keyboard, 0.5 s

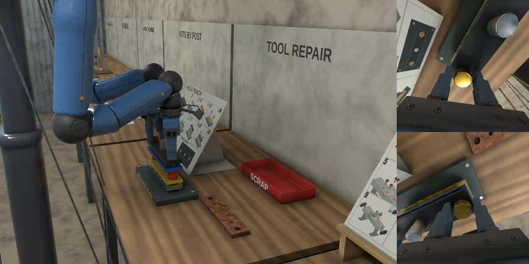R -85 422 1138, 0 100 0, 10 0 -99, 40. L -153 421 1316, 0 100 0, -75 0 -66, 40. Base. Camera 569, 0 29 96, 100 0 0

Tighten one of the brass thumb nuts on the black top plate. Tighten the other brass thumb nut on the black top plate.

R> f1 q1 x40 L> x40
